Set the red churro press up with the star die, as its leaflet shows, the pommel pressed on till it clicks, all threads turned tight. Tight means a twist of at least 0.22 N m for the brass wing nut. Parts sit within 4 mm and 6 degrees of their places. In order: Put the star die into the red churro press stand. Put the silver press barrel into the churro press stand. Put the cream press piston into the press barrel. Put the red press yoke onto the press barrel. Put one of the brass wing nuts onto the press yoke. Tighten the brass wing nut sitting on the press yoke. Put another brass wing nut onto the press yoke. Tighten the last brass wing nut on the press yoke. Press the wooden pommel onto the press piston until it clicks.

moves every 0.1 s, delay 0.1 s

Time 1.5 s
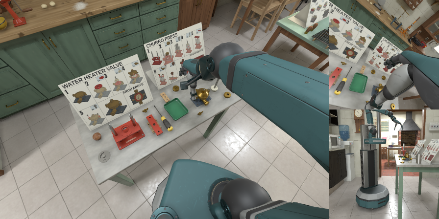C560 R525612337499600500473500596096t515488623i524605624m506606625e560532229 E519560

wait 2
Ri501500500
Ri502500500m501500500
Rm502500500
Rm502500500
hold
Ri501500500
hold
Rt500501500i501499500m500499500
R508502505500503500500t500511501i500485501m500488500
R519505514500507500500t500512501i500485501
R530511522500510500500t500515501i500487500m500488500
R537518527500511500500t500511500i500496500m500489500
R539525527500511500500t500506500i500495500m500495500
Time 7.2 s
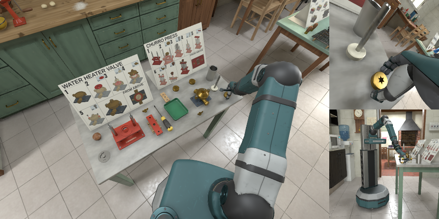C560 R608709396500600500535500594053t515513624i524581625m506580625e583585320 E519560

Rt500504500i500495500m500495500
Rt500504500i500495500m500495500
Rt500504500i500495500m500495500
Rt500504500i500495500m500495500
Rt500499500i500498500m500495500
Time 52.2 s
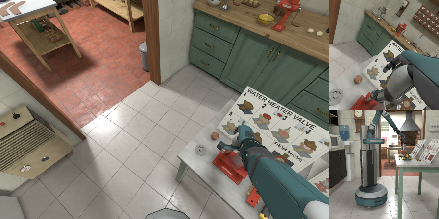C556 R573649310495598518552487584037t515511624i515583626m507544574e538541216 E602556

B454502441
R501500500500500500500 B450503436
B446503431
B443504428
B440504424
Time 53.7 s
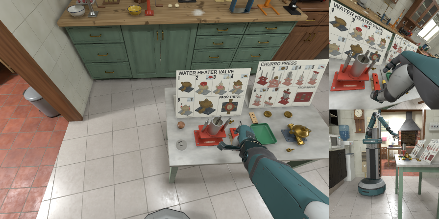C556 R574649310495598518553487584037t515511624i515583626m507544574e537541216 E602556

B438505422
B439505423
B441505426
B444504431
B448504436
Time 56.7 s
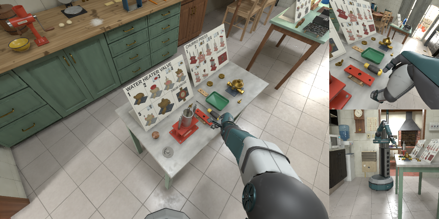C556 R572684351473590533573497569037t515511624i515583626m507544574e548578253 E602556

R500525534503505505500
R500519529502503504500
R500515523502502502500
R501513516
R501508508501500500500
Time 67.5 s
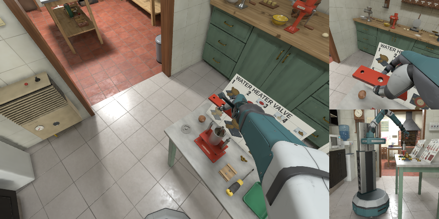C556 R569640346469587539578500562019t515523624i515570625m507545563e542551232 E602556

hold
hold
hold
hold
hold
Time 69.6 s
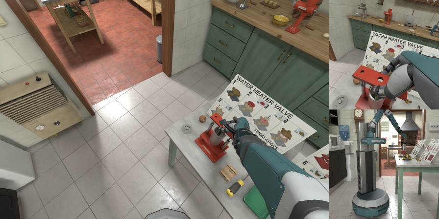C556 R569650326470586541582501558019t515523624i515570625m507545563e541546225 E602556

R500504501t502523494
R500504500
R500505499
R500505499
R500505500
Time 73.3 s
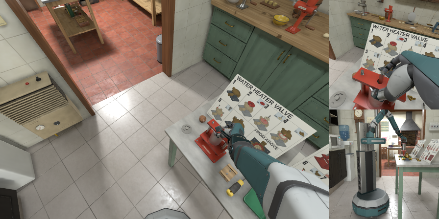C556 R569660326470586541582501558033t515514624i515579625m507544574e544550231 E602556

R500498499
hold
hold
hold
R500484500t500505500i500495500
R503470499499500500500
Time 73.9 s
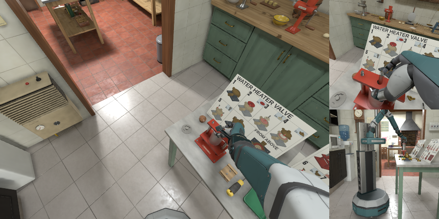C556 R569658325470586541582501558032t515515624i515578625m507544574e543549229 E602556

R514469494497498495500i500495500
R524479489496495490500t500499500i500499500
R526489490495492488500t500506499i500493499
R522496492494490487500t500503500i500499500
R517499493493488486500t501508499i501492499m500500499
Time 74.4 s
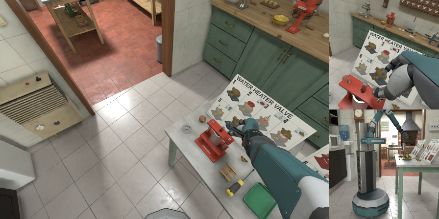C556 R580648321481593532574493566021t515521624i515571625m507544574e544545222 E602556

R516499493493488486500t500500501i500502500m499500501
R516499493493488487500
R516499493493488487500
R516500493493489488500t500499500
R516500493494490489500
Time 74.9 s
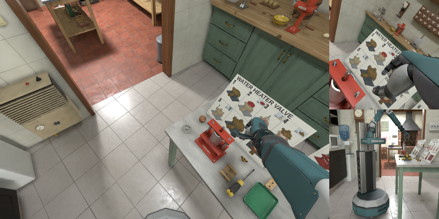C556 R589648317498598517555487582022t515521625i515573625m506544575e546545222 E602556

R517500493494491489500
R518500492495492491500
R518500492496495493500
R517500492497497495500
R511500495
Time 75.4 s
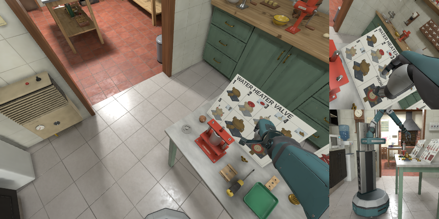C556 R598648313512599509543486589022t515521625i515573625m506544575e548545221 E602556

hold
hold
hold
B497500498
B489500494
B477500487
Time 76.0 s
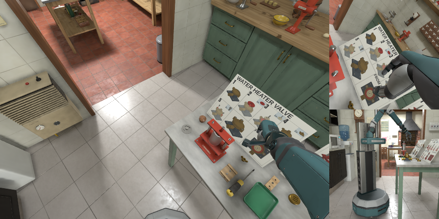C556 R599649313512599509543487589022t515521625i515573625m506544575e547546221 E602556

R498499500 B465501481
B454501475
R500499499 B445501471
R500500499 B439502467
R500500499500500500500 B435502463
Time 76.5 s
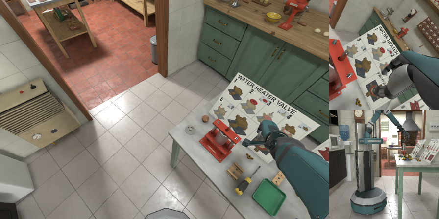C556 R599648313512599509543486589022t515521625i515573625m506544575e546546221 E602556

B434502464
B434502464
B438502465
B444502469
B452501474
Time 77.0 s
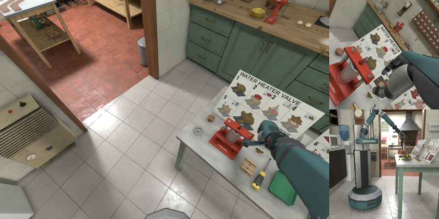C556 R600648313513599509543486589022t515521625i515573625m506544575e547546221 E602556

B463501480
R501500500 B474501486
R501500500 B486500493
hold
hold
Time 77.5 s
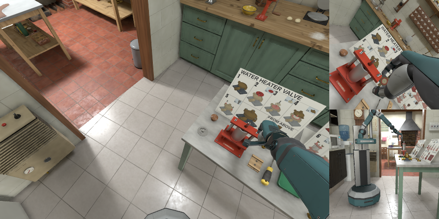C556 R600648313513599509543486589022t515521625i515573625m506544575e549545221 E602556

hold
hold
R501500501
R513503505499499498500
R526507509497498496500
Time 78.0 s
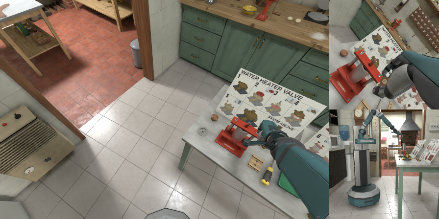C556 R600649313513599509543487589022t515521625i515573625m506544575e550546222 E602556

R534512513495495493500
R535517514494491490500
R533519513493489488500
R531519511493488488500
R530519511493488488500
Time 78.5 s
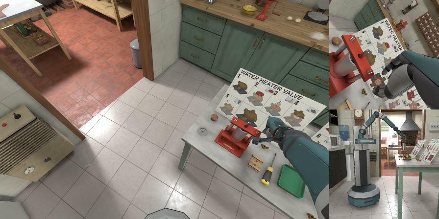C556 R617656320528596501528491595022t515521625i515573625m506544575e559557232 E602556

R531520512493489489500
R535521514493490490500
R537523514494492491500
R527534510
R514544505499499498500
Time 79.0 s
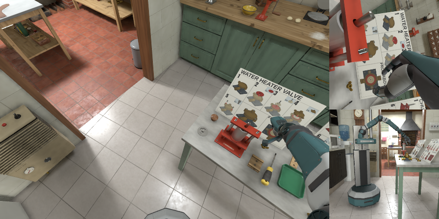C556 R636668327544590495510500599022t515521625i515573625m506544575e569574240 E602556

R504548501
R501546500501500499500
R500540500
R499534500
R499527500
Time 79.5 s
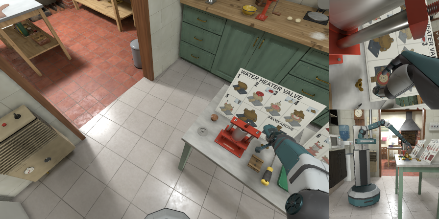C556 R638691327545589495510500599022t515521625i515573625m506544575e573589246 E602556

R499520500
R499511499
hold
hold
hold
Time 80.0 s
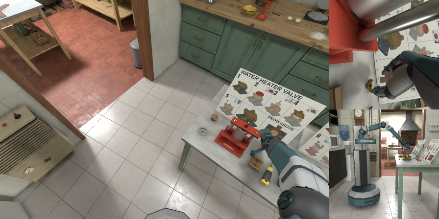C556 R638698327545589496510500600022t515521625i515573625m506544575e574593247 E602556

hold
R506511500500501500500
R512522500
R514527500500502500500
R513524499500502500500
R510519498
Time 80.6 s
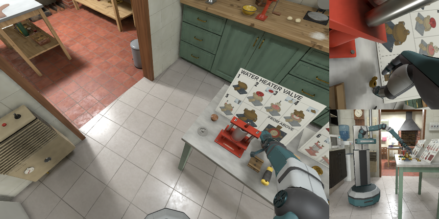C556 R642707327545589495512500599022t515521625i515573625m506544575e577603248 E602556

R507514498500501500500
R503508499
hold
R500502500
Rt501499500
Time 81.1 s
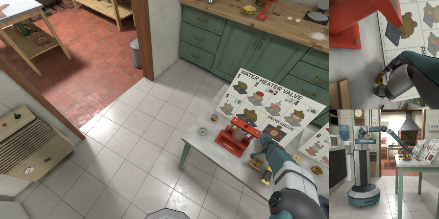C556 R645712327545589494513500599022t515521624i515573625m506544575e578607248 E602556

Rt501505500i500496500
hold
hold
Rt501505500i500496500
Rt501505500i500496500
Rt501505500i500496500
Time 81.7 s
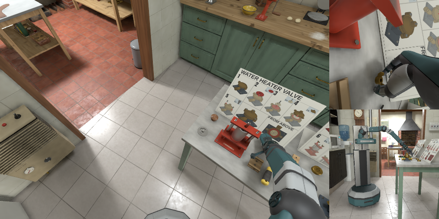C556 R645712327545589494513500599016t514526625i515570625m506543575e578607248 E602556

Rt501505500i500495500
Rt501505500i500495500
Rt501505500i500495500
Rt501506500i500494500
Rt501506500i501494500
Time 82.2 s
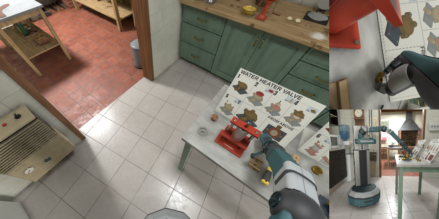C556 R645711327545589494513500599009t514531625i515565626m506543575e578607248 E602556

Rt501506500i501493500
Rt501507499i501492499
Rt501504498i501494498m500500499
Rt501508497i501491497m500500498
Rt501511496i502487496m500500497
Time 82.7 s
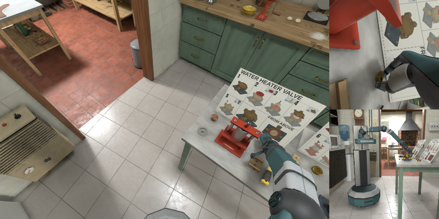C556 R645711327545589494513499599004t515534625i515563626m506544574e578607248 E602556

Ri502487496m500500497
Rm500500497
Rm500500497
Rm500500497
hold
R499500498m500500497
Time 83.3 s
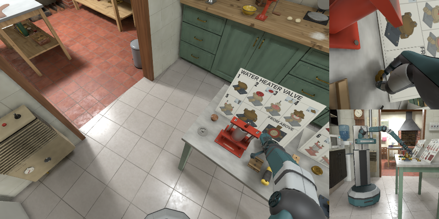C556 R645711327545589494513499599003t515536624i515562626m506544569e578607248 E602556

R499487498
R500470499m500500497
R499454500t501509497i502490497m500500497
R497447500t501506498i501493498
R496444500t501505499i501494498
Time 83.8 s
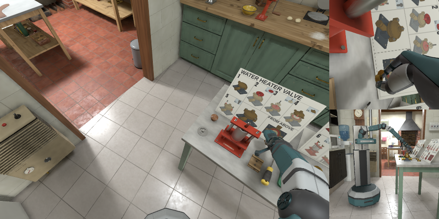C556 R644695327545589494513500599003t515535624i516562626m506544565e576593246 E602556

R495445499499499500500t501506499i501493498
R493445498t500508498i501492498
R491445498500499500500t500510497i501491497m500501499
R488445498500499500500i501490497
R483448498500498501500t501511497i502489497
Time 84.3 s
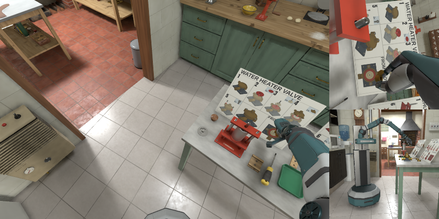C556 R640666326546589495511500599003t515535624i515561625m506545564e570573239 E602556

R475452498500497501500m500500499
R467459497500496500500
R459475496500495500500
R455492496500494500500
R457504496500495500500
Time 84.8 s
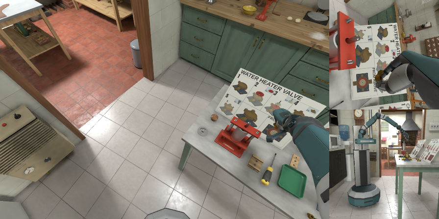C556 R622649325546589499503499600003t515535624i516561626m506545563e558557232 E602556

R463508497500495501500
R473511498
R482512499500498500500
R490509500500498500500t501509497i501490497
Rt501505498i500493498
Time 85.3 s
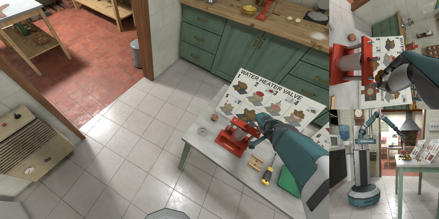C556 R609654324546589502497499600003t515535624i516562626m506545563e554554231 E602556

Ri500494498m500500502
Rt501505499m500499503
Ri501495499
R501502499500501501500
R502504498
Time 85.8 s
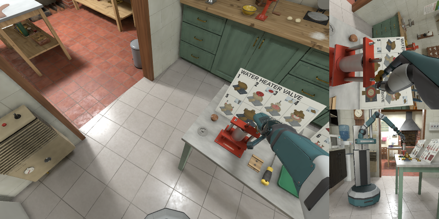C556 R609654324545589502498499600003t515535625i515562626m506544565e554555232 E602556

R501505498501501500500
R500505499
R500506500
R500506500
R500500500t501506498i501492498m500500501
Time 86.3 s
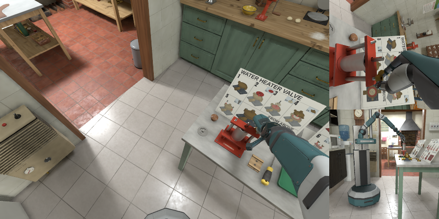C556 R609657324546589503499498600003t514535625i516562626m506544565e555555233 E602556

Rt501507498m500501500
hold
Rm500501499
Rt501507498m500500499
hold
Rt501506498i501494498
R500499499t501505498m500500501
R500497499
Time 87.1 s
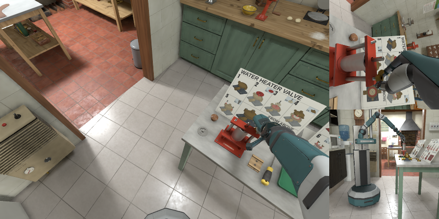C556 R609656323545589502499498600003t515535624i516561626m506545565e554555232 E602556

R500499500
R500502500t501506499i500495499m500500501
R500505500499500500500
R500505499
R500505499i501494498
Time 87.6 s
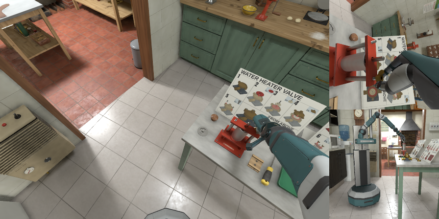C556 R609657323545589502498499600004t515535624i515561626m506544566e555556232 E602556

R500499500t501507498i501493498
hold
Rm500500499
hold
hold
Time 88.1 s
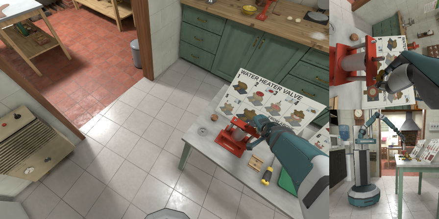C556 R609657323545589502498499600003t515535624i515562626m506545565e554555232 E602556

R500500500
R500499499t501505499i501494499
R500497499m500500501
Ri501494498
R500500500501501500500
R500504500
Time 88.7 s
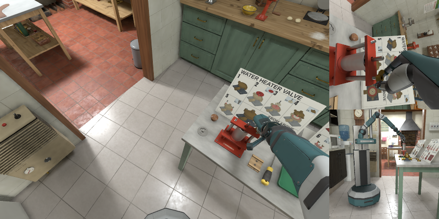C556 R609656323545589502499498600004t515534625i516561626m506544566e554555232 E602556

R500505500500500500500
R500505500
R500507500t501507498
R500500500t501508497i501493498
R500497500m500500499
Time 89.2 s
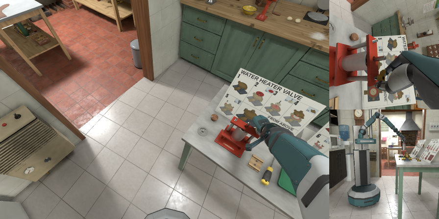C556 R609658323545589502499498600001t515536624i516560625m506545566e555556233 E602556

Ri501493498m500500498
Rt500501500i500498500
Rt500501500
Ri500498499
Rt500502500i500497499m500500499
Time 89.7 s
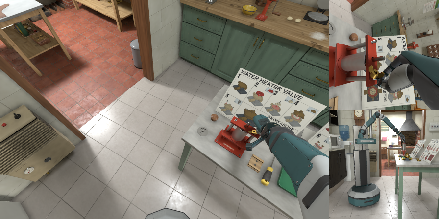C556 R609657323545589502499498600000t516542622i516555624m507544564e555556232 E602556

Rt500503499i500496498
Rt501504499i501495499
Rt500501500i500498500m500501498
R500499499t500497501i500502501m500501500
R500497499t500501500i500498499m500500502
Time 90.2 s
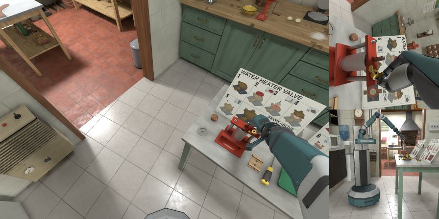C556 R609657323545589502499498600000t516542623i516555624m507545562e555555232 E602556

R500496500t500505498i501494498m500499502
R500497500
Rm500500499
Rt500499502i500500502m500499510
hold
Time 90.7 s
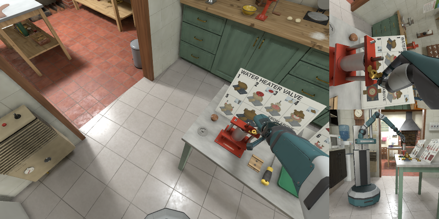C556 R609656323545589502499498600000t515542623i516554625m507544566e554555232 E602556

Rt500500502i500498501
Rt500501500i500496499
Rt500507498i501492498m500500499
Rt501511496i502488496m500500497
Rt500505498i501495498
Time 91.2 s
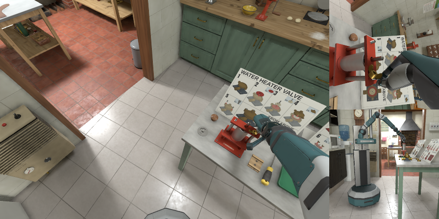C556 R609656323545589502499498600000t515542624i516552626m507543573e554555232 E602556

Rm500500497
Rt501506498i501494498m500500497
R501500499t501510497i502490497m500500497
R502500498t501512496i502488496m500500497
R503500498500501500500m500500497
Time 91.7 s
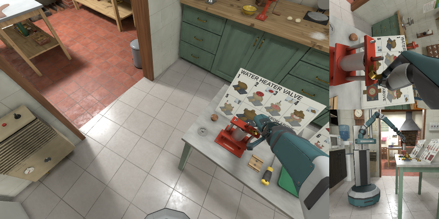C556 R610656323545589502499498600000t515542624i517552626m507543568e554555232 E602556

R504500498t501509497i501490496m500500497
R504499497500501500500m500500497
R504499497t502511496i502489496m500500497
R504499497500501500500m500501498
R505498497
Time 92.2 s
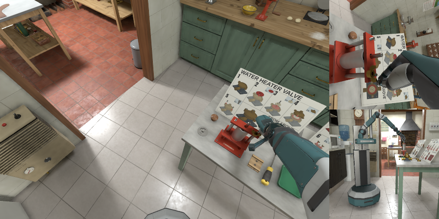C556 R612656322545589501501498600000t515542624i517552626m507544564e555555231 E602556

R505496497500501500500m500501499
R504494497500501500500
R502492497t501504498i500495498m500500501
R500490498t500490500i498512501m500500506
R496491500t500480500i498520501m500499511
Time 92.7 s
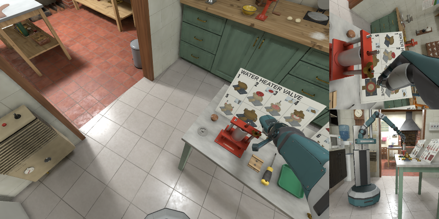C556 R613652320545589501502498600000t515541624i516553626m507544565e555553229 E602556

R493493501500499500500t500479500i499521500
R494496501
R498498500
Rt500498500
Ri499500500
